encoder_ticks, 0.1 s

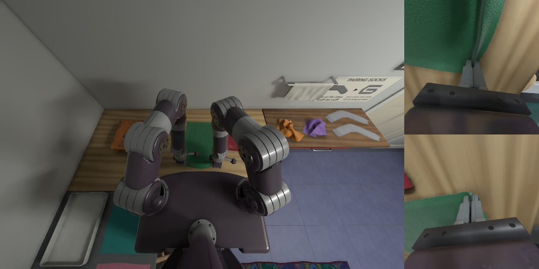R joints -26 37 54 101 -1 -12 -58, 271 -86 816, 0 1 -100, -100 9 0, 7. L joints -17 51 32 116 -1 -18 104, 280 119 816, -1 0 -100, -100 8 1, 5. Torso joints 796. Base. Head 0 60. Camera 6 2 1658, 50 0 -87, 0 -100 0
1758,2468,2664,3192,2037,1911,1386,7,1849,2630,2408,3363,2039,1844,3230,5,796,0,0,2048,2048,2732

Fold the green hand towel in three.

1760,2474,2664,3186,2035,1910,1386,6,1849,2634,2407,3359,2039,1845,3229,0,795,0,0,2048,2048,2732
